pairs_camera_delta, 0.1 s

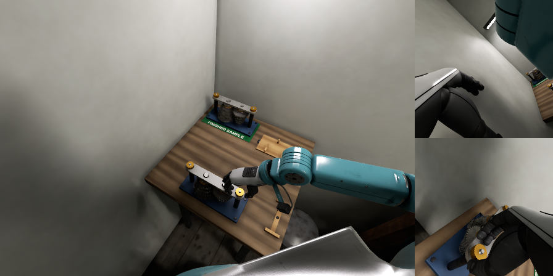R 99 170 606, 0 65 76, -92 -29 24, 36, tips 15 21 124, 24 72 125, 6 72 125. L -377 199 122, 9 13 99, -21 97 -11, 96, tips 15 12 123, 21 -106 124, 4 -106 125. Base. Head -16 50. Camera 708, 0 -65 -76

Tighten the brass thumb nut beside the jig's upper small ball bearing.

R: position x=+0 y=+0 z=+0 grip=-1 thumb thumb_x=+0 thumb_y=+1 thumb_z=+0 index index_x=+0 index_y=-1 index_z=+0 middle middle_x=+0 middle_y=-2 middle_z=+0 | L: position x=+0 y=+0 z=+0 | base forward=+0 left=+0 turn_left=+0.0
